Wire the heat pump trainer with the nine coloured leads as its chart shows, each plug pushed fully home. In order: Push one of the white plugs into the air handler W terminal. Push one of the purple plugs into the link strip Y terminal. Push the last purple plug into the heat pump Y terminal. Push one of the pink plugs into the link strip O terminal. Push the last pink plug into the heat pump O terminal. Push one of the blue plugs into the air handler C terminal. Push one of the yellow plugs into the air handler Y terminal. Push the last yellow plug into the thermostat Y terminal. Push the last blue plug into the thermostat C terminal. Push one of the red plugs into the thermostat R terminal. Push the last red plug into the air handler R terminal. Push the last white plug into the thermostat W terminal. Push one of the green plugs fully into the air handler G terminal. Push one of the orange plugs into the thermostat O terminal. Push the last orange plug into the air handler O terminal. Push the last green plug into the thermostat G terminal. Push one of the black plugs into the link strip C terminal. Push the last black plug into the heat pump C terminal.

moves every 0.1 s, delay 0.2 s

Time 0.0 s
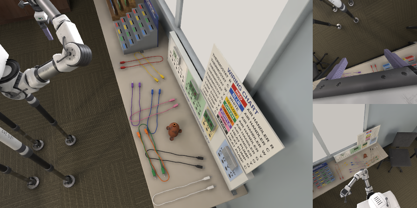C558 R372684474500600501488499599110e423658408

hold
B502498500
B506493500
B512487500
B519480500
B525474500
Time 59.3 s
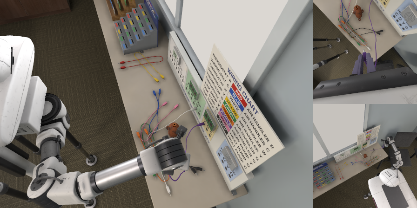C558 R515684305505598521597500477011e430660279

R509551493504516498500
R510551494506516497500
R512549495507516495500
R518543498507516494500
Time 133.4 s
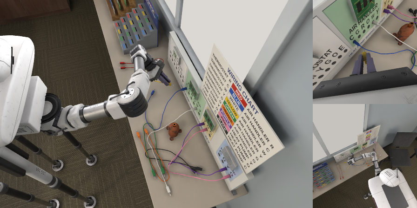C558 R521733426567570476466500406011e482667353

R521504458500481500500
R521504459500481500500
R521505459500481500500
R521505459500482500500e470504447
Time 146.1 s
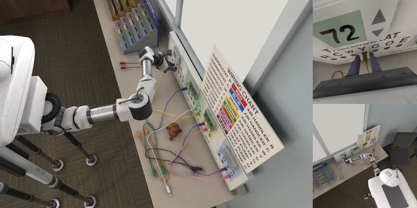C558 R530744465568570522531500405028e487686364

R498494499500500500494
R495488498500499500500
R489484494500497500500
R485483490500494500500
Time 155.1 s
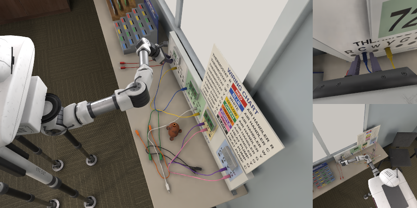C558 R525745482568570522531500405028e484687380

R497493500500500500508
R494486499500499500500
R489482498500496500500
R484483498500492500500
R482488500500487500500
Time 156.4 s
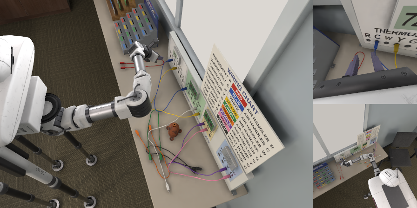C558 R507737482551570550571500429036e486681364

R479502502500481500500
R480502502500481501500
R479503502500481501500
R479503501500481500500
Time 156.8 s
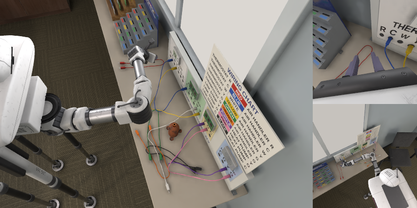C558 R499738483536570561586500449036e486682358

R479503501500481500500
R479502501500481500500
R479502501500481500500
R479502501500481500500
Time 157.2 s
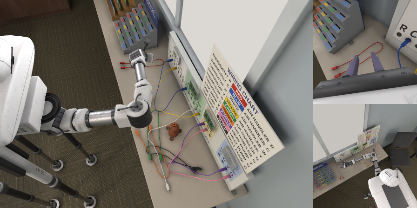C558 R489739484515570570598500480036e487683354

R479502501500481500500
R479502501500480501500
R479503501500480500500
R479503502500481500500
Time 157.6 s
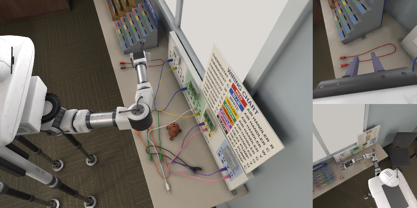C558 R479740484495570571600500508036e487688353

R478502501500481500500
R479502501500481500500
R479502501500481500500
R479503501500481500500
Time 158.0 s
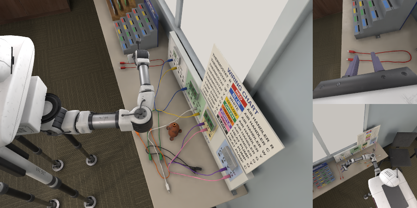C558 R470741484474570566593500537036e488697356

R479502500500481500500
R480503500500481500500
R480505501500481500500
R479511501499481500500
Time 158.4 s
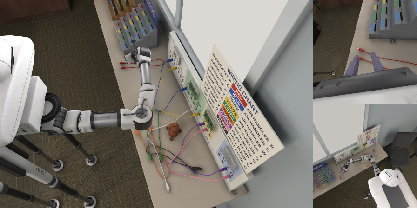C558 R462742485458570558581500559036e488704362

R481516500500482500500
R485523500500486500500
R490528500500491500500
R495529500
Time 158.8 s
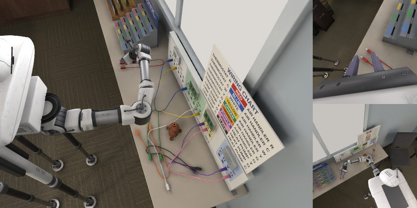C558 R452746485442571541558500581036e486710371

R499525500500499500500
R500515500
R500507500
R500502500
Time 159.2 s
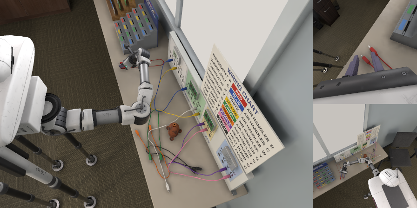C558 R449758485439570536551500586036e484716373

hold
hold
R499505500500496500500
R498510500500494500500
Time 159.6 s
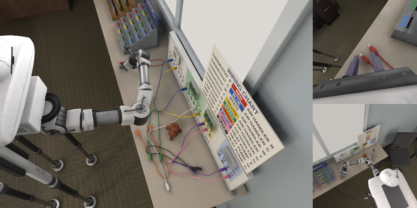C558 R449760485439570536551500586036e484717374

R498510500500495500500
R500506500
R500503500
hold
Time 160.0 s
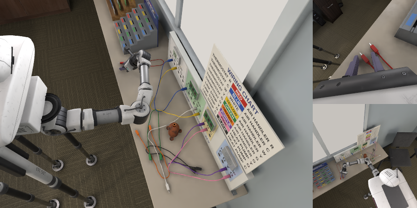C558 R449763485437570532545500589036e483719376

hold
hold
R501500500500500500464
hold
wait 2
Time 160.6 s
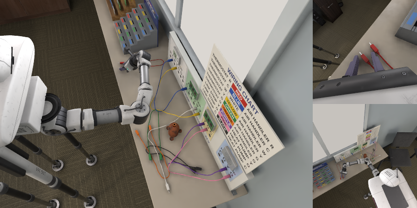C558 R449764485437571532545500589036e483719376

hold
hold
hold
hold
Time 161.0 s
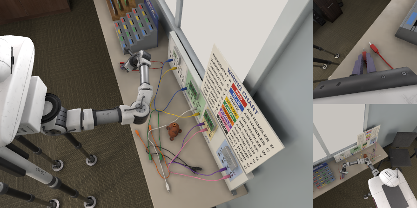C558 R449764485437570532545500589011e483719376

R500494500
R501487500500501500500
R504480500500505500500
R507475500500509500500
R511473501500513500500
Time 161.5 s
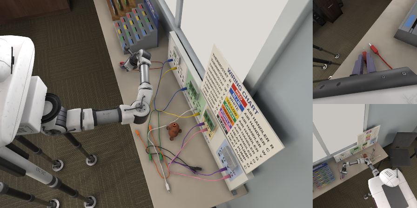C558 R449761485437571532546500589011e483718376

R514474501500516500500
R517474501500518500500
R517475501500519500500
R517477501500519500500
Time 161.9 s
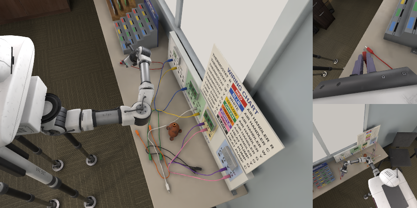C558 R453751485443571542559500581011e486712370

R517480501500519500500
R517486501500519500500
R517492501500519500500
R517497500501519500500e500476488
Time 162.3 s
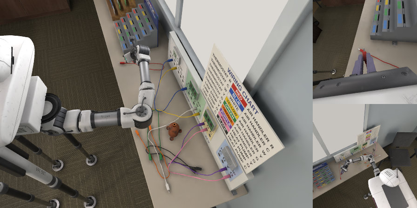C558 R461740486459571557581500558011e488702362

R517500500500519500500e499474491
R518500500500519500500
R518499501500519500500
R517499500500519500500
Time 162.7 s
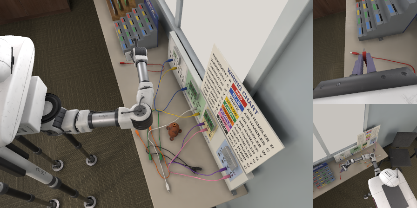C558 R469738486477571567595500532011e488692357

R517500500500520500500
R518500500500520500500
R518500500500519500500
R517499500500519500500
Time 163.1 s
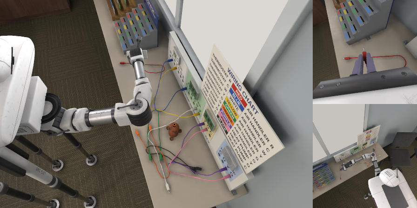C558 R476737486497570571600500504011e486681356

R517499500500520500500
R517500500500520500500
R518500500500519500500
R518500500500519500500
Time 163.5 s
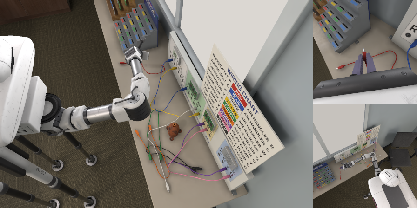C558 R483737486515570569598500479011e485676359

R517499500500519500500
R517499499500519499500
R517499499500519499500
R517500499500520500500
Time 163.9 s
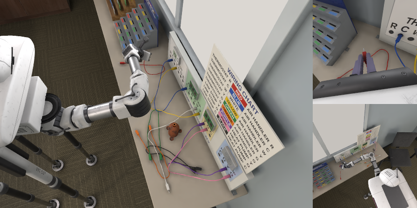C558 R492737486536570561586501448011e485676363

R516500500500520500500
R517500500500519500500
R517499499500519500500
R517500499500519500500
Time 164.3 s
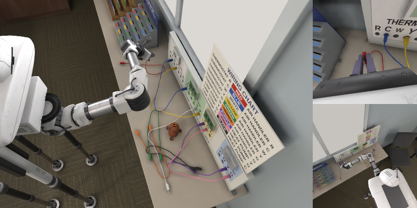C558 R499737486553570548567500425011e484677371

R516501500500518500500
R517506500499515499500
R517512501499512499500
R516515503500507500500
